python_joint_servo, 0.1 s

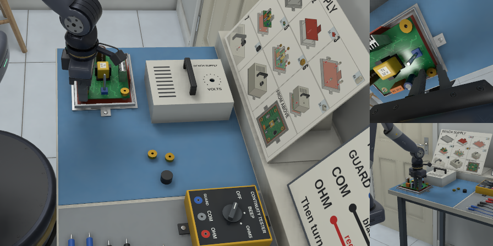R joints 7 26 105 1 48 165, 424 -41 35, 0 1 -100, 14 -99 -1, 26. Torso joints 460. Base. Camera 654 -847 886, 1 67 -74, 98 12 13
arm.servo_j([0.120, 0.456, 1.838, 0.011, 0.846, 2.878])
arm.gripper.move(0.026)
torso.move(0.460)
base.move(0.000, 0.000, 0.000)

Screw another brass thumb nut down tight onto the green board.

arm.servo_j([0.120, 0.456, 1.836, 0.010, 0.852, 2.469])
